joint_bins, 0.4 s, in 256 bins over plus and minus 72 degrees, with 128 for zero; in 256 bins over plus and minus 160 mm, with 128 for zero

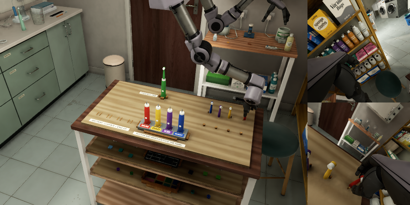R joints 23 -6 48 38 -71 -97, 468 -94 65, 1 7 -100, 7 100 7, 27, tips 15 25 124, 22 68 125, 5 67 125, -11 40 66, -27 38 60. L joints 24 2 120 2 -107 1, 520 278 461, 0 0 -100, -100 0 0, 96, tips 15 12 123, 26 -105 124, 5 -106 125, -16 -106 122, -40 -102 103. Torso joints 781. Base. Camera 387 -1355 953, -28 77 -58, 94 34 0

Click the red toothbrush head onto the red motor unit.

130 128 122 129 131 125 35 128 131 128 128 124 128 128 124 128 128 128 128 128 128 128 128 128 128 128 128 128 255 128 128 128 128 128 128 128 128 128 128 128 128 128 128 128 128 128 128 128
